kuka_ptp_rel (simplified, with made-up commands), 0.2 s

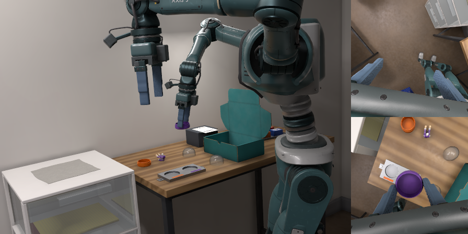R joints 115 36 -127 124 -98 62 -85, 396 -147 194, 20 -3 -98, -14 -99 0, 57. L joints 4 112 8 109 114 -94 21, 347 429 385, 0 0 -100, 0 -100 0, 110. Torso joints 489. Base. Camera 105 1278 501, 21 -96 -19, -98 -20 -8

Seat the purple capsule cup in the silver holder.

R: PTP_REL {A1 -10.53, A2 -1.56, A3 0.05, A4 -2.67, A5 -10.69, A6 0.00, A7 7.91}
R: GRIP(55.0)
L: PTP_REL {A1 0.08, A2 -0.13, A3 -0.12, A4 0.09, A5 -0.13, A6 0.03, A7 0.04}
SET_torso({t1 0.9})
